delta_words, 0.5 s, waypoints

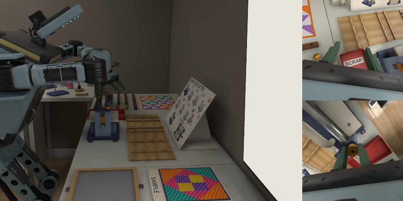R -269 379 1451, -1 100 0, -91 -1 41, 26. L -173 385 1642, 67 71 -23, -33 0 -94, 61. Base. Camera 554, 1 26 96, 100 -2 0

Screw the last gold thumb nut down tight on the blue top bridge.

R down 2 cw 11 close 26 L right 0 B500500500
